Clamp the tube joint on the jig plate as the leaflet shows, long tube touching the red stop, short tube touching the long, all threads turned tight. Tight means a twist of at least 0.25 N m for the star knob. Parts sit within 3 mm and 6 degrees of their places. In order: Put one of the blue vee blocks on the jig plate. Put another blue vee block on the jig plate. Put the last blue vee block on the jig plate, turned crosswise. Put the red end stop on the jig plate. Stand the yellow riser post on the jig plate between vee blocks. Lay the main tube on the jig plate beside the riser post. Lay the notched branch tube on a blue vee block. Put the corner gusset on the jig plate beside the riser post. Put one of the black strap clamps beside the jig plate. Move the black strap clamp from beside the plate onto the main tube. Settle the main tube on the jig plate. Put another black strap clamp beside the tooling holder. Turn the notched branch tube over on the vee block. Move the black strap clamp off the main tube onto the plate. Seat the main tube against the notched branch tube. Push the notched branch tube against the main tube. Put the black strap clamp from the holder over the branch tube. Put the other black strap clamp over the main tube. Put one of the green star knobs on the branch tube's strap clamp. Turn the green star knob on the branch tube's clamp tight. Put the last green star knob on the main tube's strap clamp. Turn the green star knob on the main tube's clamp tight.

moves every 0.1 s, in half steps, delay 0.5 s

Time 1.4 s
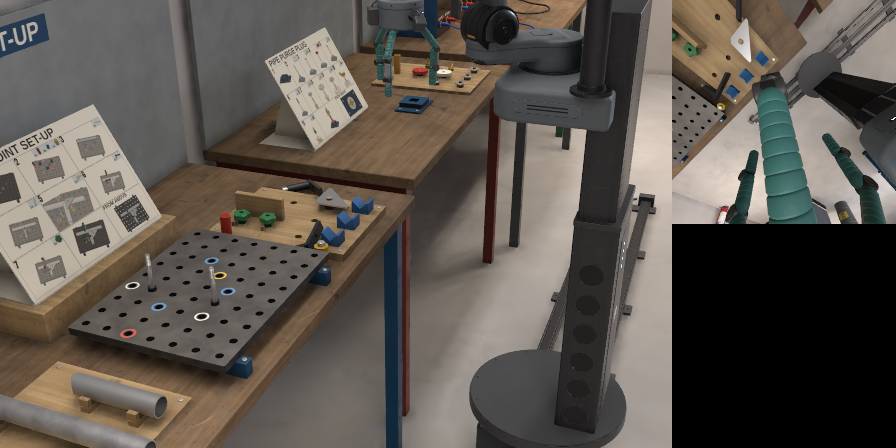C527 R532646708500600500541500591128e579549736

hold
B500502500
B500507500
B500515500
B500523500
B499531500
B499537500
B500544501
B500549501
B499555500
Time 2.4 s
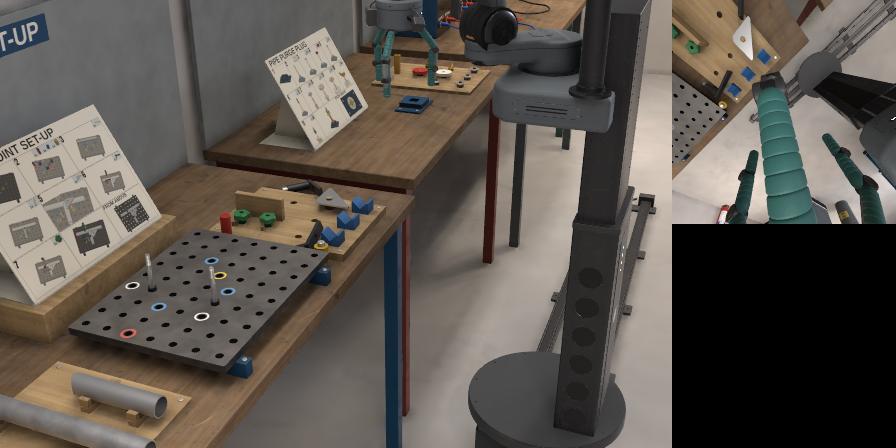C527 R529646704500600499541501591128e577549731

B499560500
B500564500
B499567501
B499569501
B500571500
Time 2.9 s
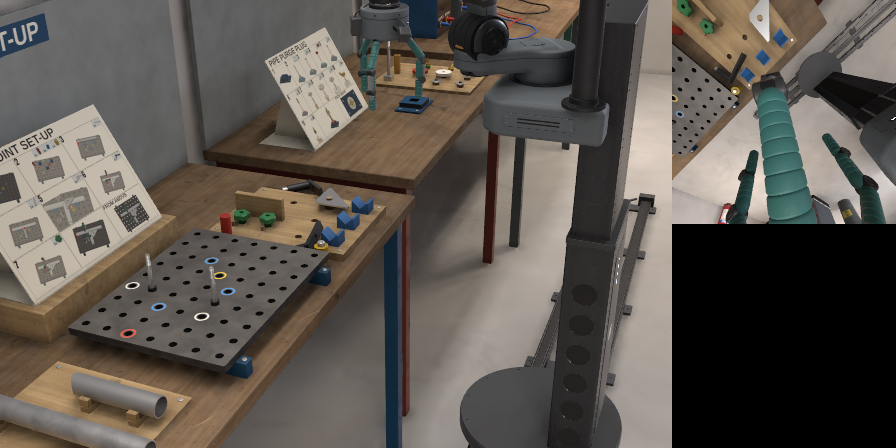C527 R520646681500600499540500591128e567549708

B499572500
B499573500
B500572501
B499571501
B499568501
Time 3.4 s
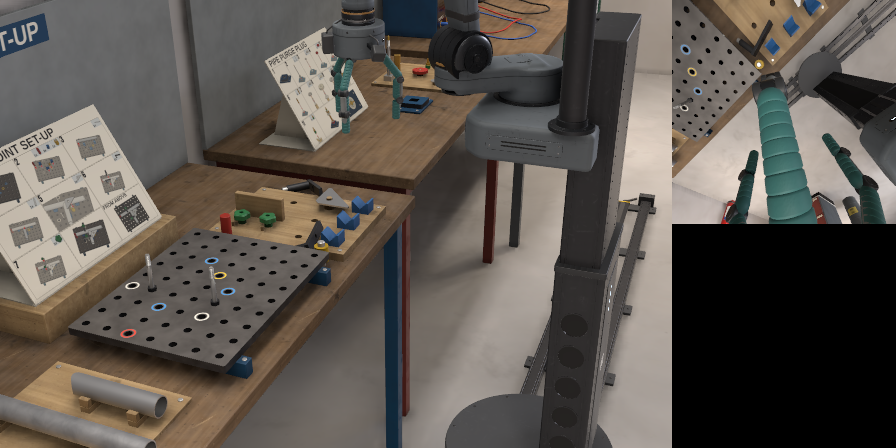C527 R505646647500600500540500592128e552549675

B500565500
B500561500
B499557500
B499552500
B500546500
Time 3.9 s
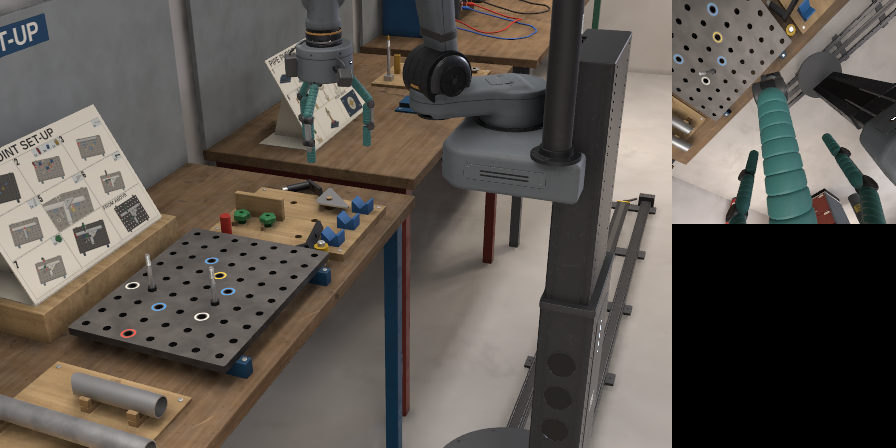C527 R490646612500600500540500592128e537549640

B500539501
B500533501
B500526500
B500519500
B500511500
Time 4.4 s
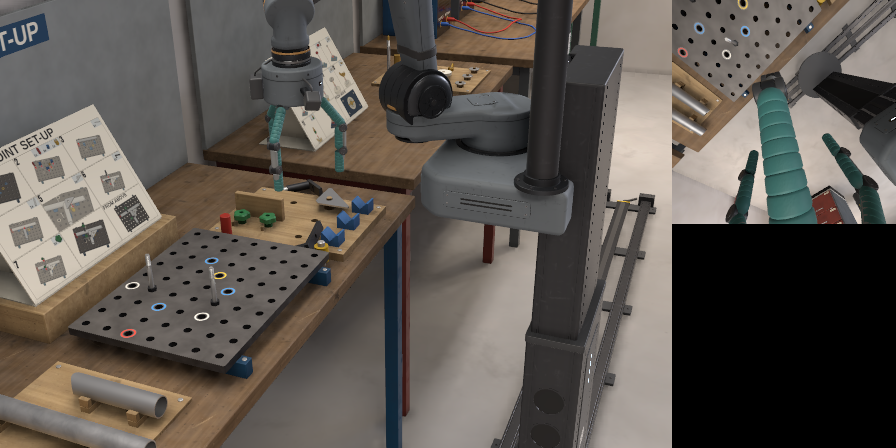C527 R478646584500600500540500592128e525549612

hold
hold
hold
R500506500e500506500
R499522498e500520500
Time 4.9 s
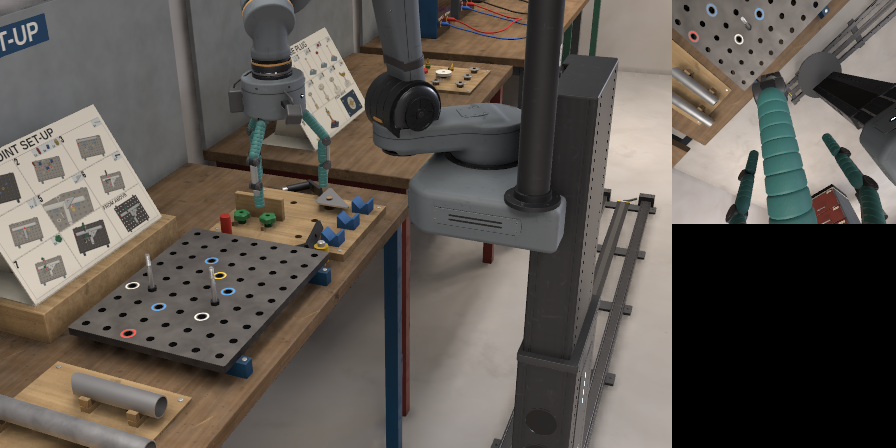C527 R473646572500600500540500592128e520549601

R499538498e499536498
R500548500e497544499
R500552500e496544497
R500548500e497542499
R500542500e500542500
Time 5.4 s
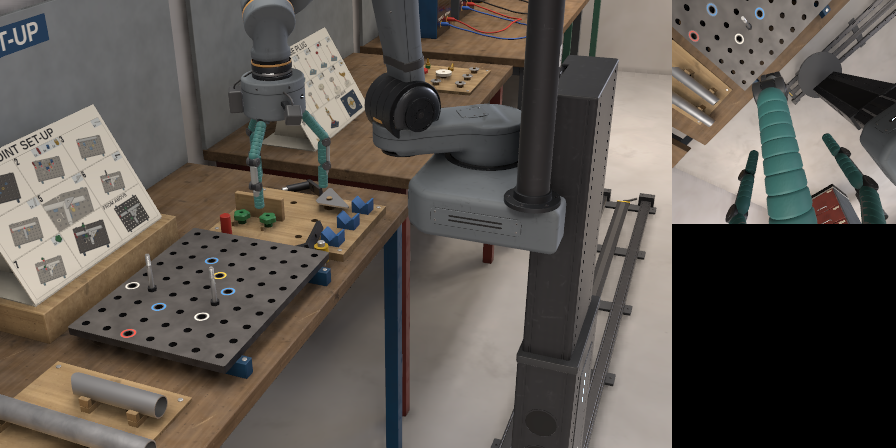C527 R473648573500600500540500592128e520551601

R500532500e504542503
Re506530503
R500502500
hold
hold
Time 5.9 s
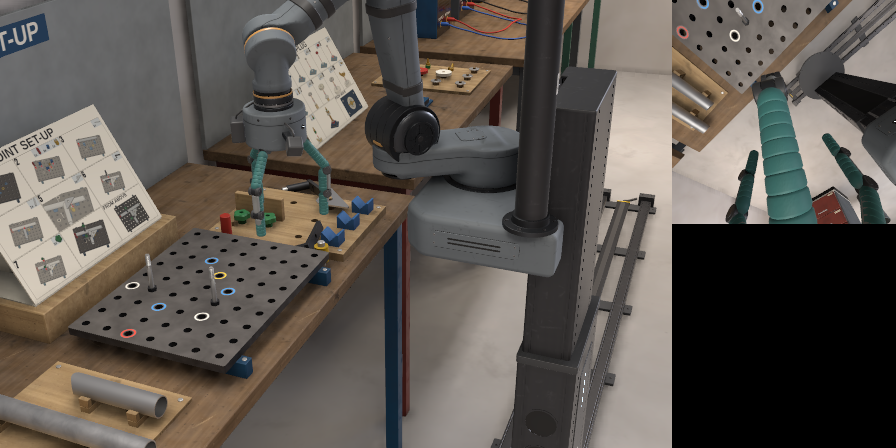C527 R473661573500600500540500592128e519562600

hold
R500502500500500500494
hold
hold
hold
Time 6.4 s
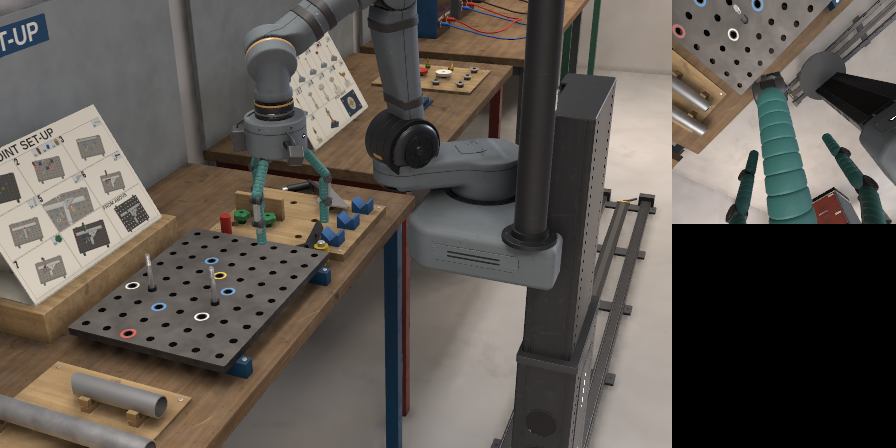C527 R473663573500600500540500592128e520566601

R500500500500500500485
hold
hold
hold
R500500500500500500484
hold
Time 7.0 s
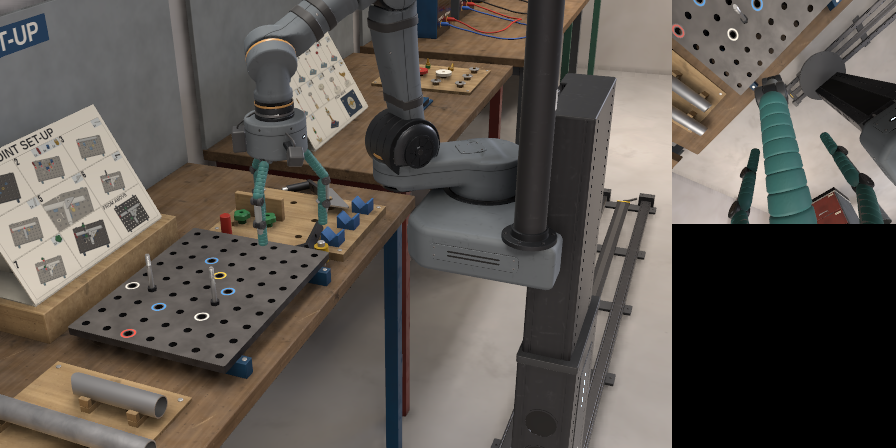C527 R473663573500600500540500592121e520566601

hold
hold
R500500500500500500484
hold
hold
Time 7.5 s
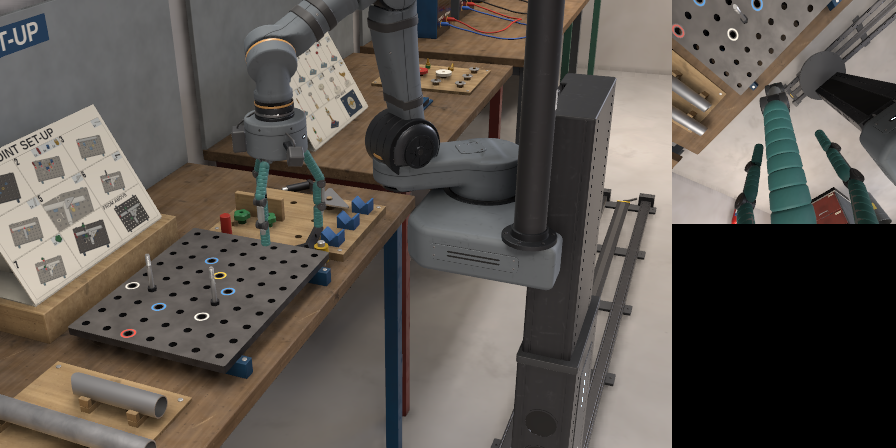C527 R473663573500600500540500592100e520566601

hold
R500500500500500500489
hold
hold
hold
